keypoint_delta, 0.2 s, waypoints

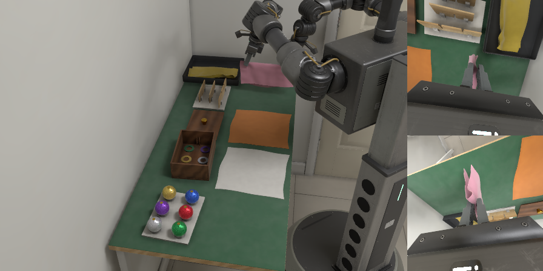R 343 955 1752, -29 95 15, -28 6 -96, 10. L 169 956 1802, -28 95 14, 28 -6 96, 10. Base. Camera 1120, -2 61 79, 100 4 0

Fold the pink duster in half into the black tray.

R481491502498499500502500509 L480490500498499502502500510
